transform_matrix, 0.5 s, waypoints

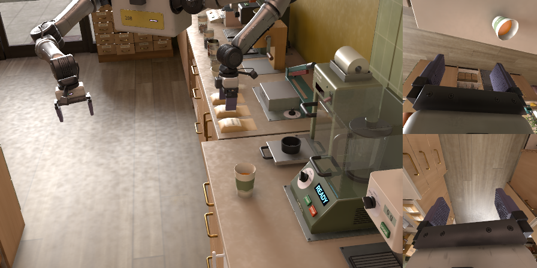R 616 25 339, 1 8 -100, 65 -76 -5, 94. L 303 469 314, 9 -2 -100, 82 57 7, 94. Base. Camera 1694 1033 1084, -77 -37 -52, -42 91 -4
right matrix: 0.758 0.652 0.007 0.616 0.649 -0.757 0.076 0.025 0.055 -0.053 -0.997 0.339; gripper: 0.094
left matrix: -0.566 0.819 0.094 0.303 0.821 0.570 -0.019 0.469 -0.070 0.067 -0.995 0.314; gripper: 0.094
base: 0.000 0.000 0.000

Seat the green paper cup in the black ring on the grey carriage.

right matrix: 0.758 0.652 0.006 0.616 0.650 -0.756 0.076 0.027 0.054 -0.053 -0.997 0.339
left matrix: -0.566 0.819 0.097 0.303 0.821 0.570 -0.018 0.470 -0.070 0.069 -0.995 0.315
base: -0.053 -0.032 -0.162
